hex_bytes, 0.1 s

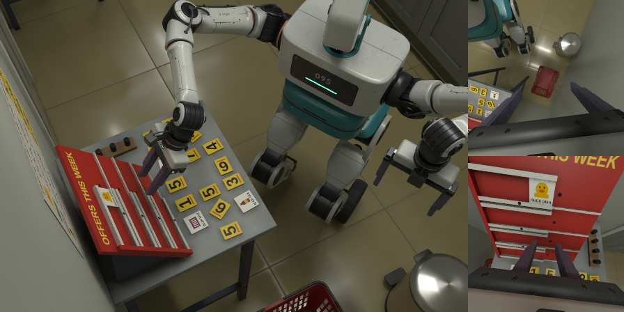R -202 1296 653, -46 85 -24, -45 1 89, 48. L 426 1153 554, 0 100 0, 83 0 -56, 128. Camera 1464, 2 87 49, 100 -2 0

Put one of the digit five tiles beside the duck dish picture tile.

6EE8568918046C8804A08800800800800800800000
